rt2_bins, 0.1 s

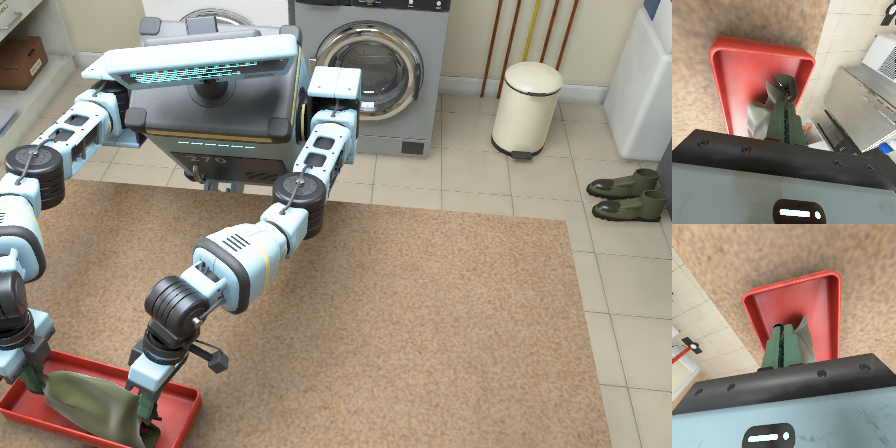R 724 -185 71, 7 -2 -100, -98 17 -7, 4. L 757 22 85, 32 -31 -90, 91 -15 38, 3. Base. Camera 1219 374 995, -71 -8 -70, -11 99 1

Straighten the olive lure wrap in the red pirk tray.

0 124 129 126 128 131 128 255 123 129 130 129 132 128 255 128 128 128
